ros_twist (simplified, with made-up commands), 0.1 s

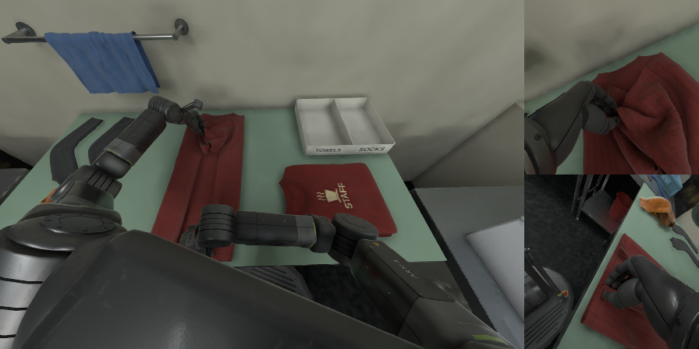R 105 220 28, 5 -12 -99, -34 93 -13, 11, tips 15 34 125, 21 60 125, 4 60 125, -12 60 122, -28 62 109. L 541 488 39, 8 -21 -97, -88 -47 3, 11, tips 15 -33 125, 21 -59 126, 4 -60 125, -12 -60 122, -28 -62 109. Base. Head 20 54. Camera 76 29 578, 52 20 -83, 34 -94 -1

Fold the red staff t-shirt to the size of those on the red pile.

right_twist: {linear: {x: -0.017, y: 0.019, z: 0.001}, angular: {x: 0.09, y: 0.03, z: 0.00}}
right_gripper: {position: 0.019}
right_thumb: {thumb_x: -0.005, thumb_y: -0.034, thumb_z: 0.005}
right_index: {index_x: 0.002, index_y: 0.045, index_z: 0.001}
right_middle: {middle_x: 0.000, middle_y: 0.036, middle_z: 0.000}
right_ring: {ring_x: 0.000, ring_y: 0.035, ring_z: 0.000}
right_little: {little_x: 0.002, little_y: 0.042, little_z: 0.000}
left_twist: {linear: {x: -0.008, y: 0.014, z: 0.002}, angular: {x: 0.00, y: 0.00, z: 0.00}}
left_gripper: {position: 0.019}
left_thumb: {thumb_x: 0.006, thumb_y: 0.042, thumb_z: -0.003}
left_index: {index_x: 0.000, index_y: -0.043, index_z: 0.000}
left_middle: {middle_x: 0.000, middle_y: -0.045, middle_z: 0.003}
left_ring: {ring_x: 0.000, ring_y: -0.044, ring_z: 0.000}
left_little: {little_x: 0.000, little_y: -0.036, little_z: 0.000}
cmd_vel: {linear: {x: 0.000, y: 0.000}, angular: {z: 0.00}}
head: {pan: 0.00, tilt: 0.00}
